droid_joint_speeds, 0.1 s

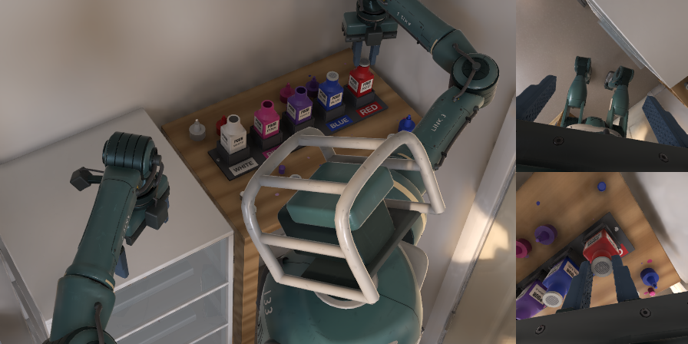R joints 46 113 -47 79 -76 95 -152, 238 -677 126, -1 -1 -100, -82 -57 1, 25. L joints 137 24 -97 98 -46 97 -106, 348 58 274, 0 0 -100, 0 -100 0, 110. Torso joints 266. Base. Camera -120 653 1336, 27 -59 -77, -89 -45 3

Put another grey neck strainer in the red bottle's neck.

[-0.07, -0.06, 0.07, -0.06, -0.03, 0.08, 0.00, 0.66, 0.00, -0.01, 0.00, -0.01, 0.00, 0.00, 0.00, 0.00, -0.001, 0.000, 0.000, 0.00]
